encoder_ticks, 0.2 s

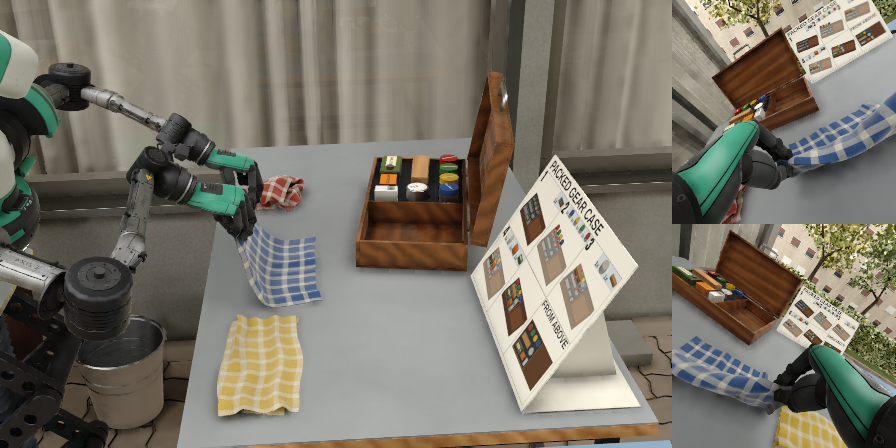R joints 79 24 -77 117 25 -91 86, 498 49 975, 26 14 -95, 97 -2 26, 0, tips 14 37 126, 23 48 125, 7 48 125, -10 43 56, -22 42 51. L joints 58 86 -62 129 38 -46 68, 503 273 926, 25 -13 -96, -97 -5 -25, 0, tips 14 -39 125, 25 -48 125, 6 -49 125, -10 -43 56, -22 -42 51. Torso joints 234. Base. Camera 621 -1340 1702, 4 89 -46, 100 -6 -3
2950,2320,1173,3378,2332,1010,3025,0,14,37,126,23,48,125,7,48,125,-10,43,56,-22,42,51,2707,3021,1345,3515,2484,1525,2822,0,14,-39,125,25,-48,125,6,-49,125,-10,-43,56,-22,-42,51,234,0,0,2048

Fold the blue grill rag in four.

2940,2325,1154,3397,2316,1004,3046,0,17,57,119,21,40,122,6,40,122,-10,43,56,-21,42,51,2687,3042,1330,3535,2445,1542,2858,1,17,-56,119,22,-40,122,5,-42,122,-10,-44,56,-21,-42,51,235,0,0,2048
